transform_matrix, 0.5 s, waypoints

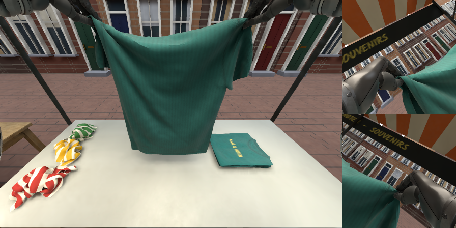R 498 -217 1521, 74 34 -57, 52 24 82, 0, tips 15 38 125, 21 50 126, 4 47 126, -12 47 122, -28 49 110. L 500 215 1521, 74 -35 -57, -52 25 -82, 0, tips 15 -38 125, 22 -51 126, 3 -50 125, -12 -47 122, -28 -49 109. Base. Head 0 35. Camera 81 0 1490, 82 0 -58, 0 -100 0
right matrix: -0.417 0.521 0.744 0.498 0.909 0.238 0.343 -0.217 0.001 0.819 -0.573 1.521; gripper: 0.000; thumb: 0.015 0.038 0.125; index: 0.021 0.050 0.126; middle: 0.004 0.047 0.126; ring: -0.012 0.047 0.122; little: -0.028 0.049 0.110
left matrix: -0.426 -0.516 0.743 0.500 -0.904 0.247 -0.348 0.215 -0.004 -0.820 -0.572 1.521; gripper: 0.000; thumb: 0.015 -0.038 0.125; index: 0.022 -0.051 0.126; middle: 0.003 -0.050 0.125; ring: -0.012 -0.047 0.122; little: -0.028 -0.049 0.109
base: 0.000 0.000 0.000
head: -0.002 0.612

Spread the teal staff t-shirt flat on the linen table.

right matrix: -0.417 0.505 0.756 0.525 0.909 0.231 0.346 -0.236 0.000 0.832 -0.555 1.521; thumb: 0.019 0.071 0.109; index: 0.019 0.031 0.116; middle: 0.004 0.038 0.120; ring: -0.012 0.048 0.122
left matrix: -0.418 -0.519 0.745 0.485 -0.908 0.241 -0.342 0.196 -0.002 -0.820 -0.572 1.521; thumb: 0.019 -0.071 0.108; index: 0.019 -0.031 0.117; middle: 0.005 -0.041 0.120
